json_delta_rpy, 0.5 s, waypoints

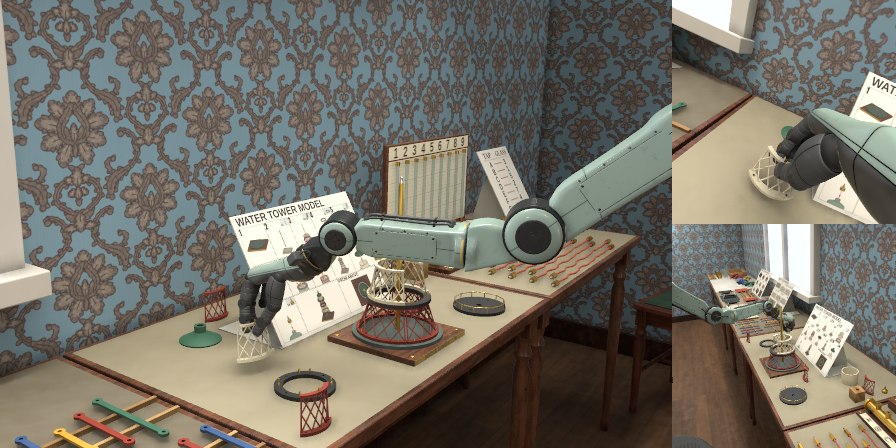R 842 300 846, 14 24 -96, 99 -4 14, 0, tips 19 49 148, 30 66 150, 8 62 149, -14 49 72. Base. Camera -73 1249 1348, 59 -78 -22, -80 -61 1

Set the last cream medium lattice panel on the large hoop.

{"arm": {"position": {"x": 0.0, "y": -0.3, "z": 11.1}, "rotation": {"roll": 0.0, "pitch": 0.1, "yaw": 0.0}, "thumb": {"thumb_x": 1.7, "thumb_y": 15.6, "thumb_z": -6.0}, "index": {"index_x": -1.3, "index_y": -6.8, "index_z": -2.4}, "middle": {"middle_x": -0.6, "middle_y": -7.3, "middle_z": -3.8}, "ring": {"ring_x": 0.0, "ring_y": 1.0, "ring_z": -3.2}}, "base": {"forward": -0.3, "left": 0.0, "turn_left": 0.0}}
